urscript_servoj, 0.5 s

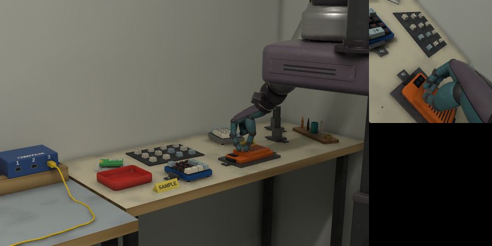R joints 68 78 26 107 -27 -20 -42, 419 -198 865, -1 1 -100, 100 8 -1, 6, tips 15 35 124, 24 54 125, 6 58 125, -10 43 56, -22 42 51. Torso joints 903. Base. Camera -442 1091 1311, 63 -74 -24, -76 -65 0
servoj([1.1812, 1.3671, 0.4499, 1.8746, -0.4774, -0.3467, -0.7411])
rq_move(238)
set_thumb([0.015, 0.035, 0.124])
set_index([0.024, 0.054, 0.125])
set_middle([0.006, 0.058, 0.125])
set_ring([-0.010, 0.043, 0.056])
set_little([-0.022, 0.042, 0.051])
set_torso([0.903])
set_base([0.000, 0.000, 0.0000])

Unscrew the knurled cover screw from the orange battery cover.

servoj([1.4424, 1.7160, 0.9869, 1.4716, -0.8713, 0.8411, -1.6297])
rq_move(255)
set_thumb([0.018, 0.054, 0.117])
set_index([0.022, 0.048, 0.122])
set_middle([0.005, 0.051, 0.122])
set_little([-0.021, 0.041, 0.051])
set_base([0.000, 0.000, 0.0015])
